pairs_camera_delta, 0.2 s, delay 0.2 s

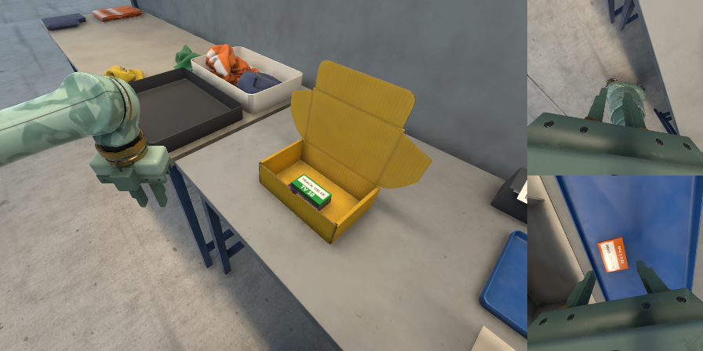R 629 300 306, -1 69 72, 77 -46 45, 73. L -221 48 479, 0 70 72, 100 -1 0, 28. Base. Head 0 46. Camera 516, 0 -70 -72

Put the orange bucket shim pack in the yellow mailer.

R: position x=-4 y=+12 z=+17 rotation rx=+0.1 ry=-0.1 rz=-0.1 | L: position x=+0 y=+0 z=+0 | base forward=+0 left=+0 turn_left=+0.0
